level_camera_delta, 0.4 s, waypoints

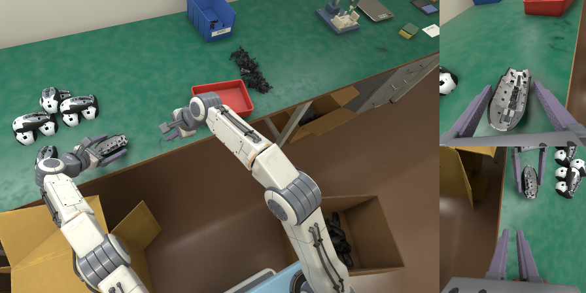R -103 705 409, -49 86 14, -41 -37 83, 14. L -303 809 419, 38 60 71, 82 13 -55, 80. Camera 833, 9 88 47, 100 -10 0

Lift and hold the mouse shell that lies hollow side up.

L502496489500500500496
